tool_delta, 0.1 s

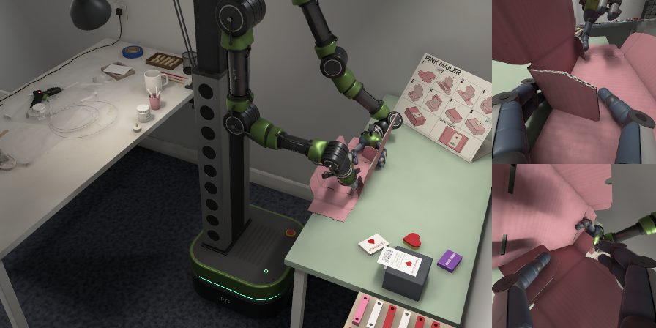R 382 1173 1514, 36 48 80, -23 -78 58, 73, tips 0 -46 146, 12 44 147, -12 44 147. L 469 1231 1640, -23 22 -95, -95 17 27, 73, tips 0 46 146, 12 -44 147, -12 -45 147. Base. Camera 2052, 0 60 80, 100 0 0

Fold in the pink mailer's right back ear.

R493501507500498500499t500501500i500500500m500500500 L492505503501498503511t500511499i500501499 B500500500
